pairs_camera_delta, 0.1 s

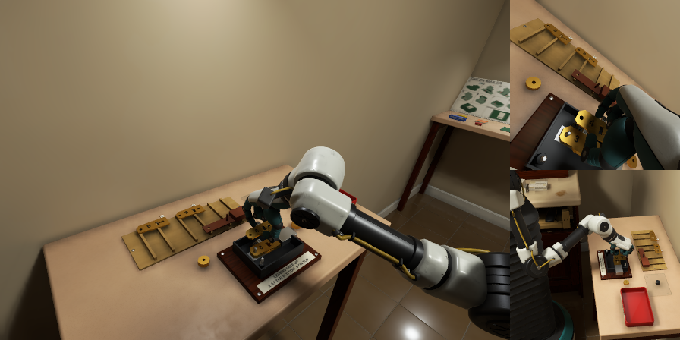R 10 139 588, -10 88 45, -63 -41 66, 16, tips 18 25 107, 18 67 108, 7 45 62, -10 42 56, -22 41 51. Base. Camera 1313, 9 -88 -47

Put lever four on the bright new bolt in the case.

position x=+11 y=+16 z=-11 rotation rx=-0.7 ry=-0.2 rz=+0.1 grip=-15 thumb thumb_x=+1 thumb_y=+12 thumb_z=-5 index index_x=+2 index_y=-12 index_z=-5 middle middle_x=+0 middle_y=+0 middle_z=+0 ring ring_x=+0 ring_y=+0 ring_z=+0 little little_x=+1 little_y=-1 little_z=+1
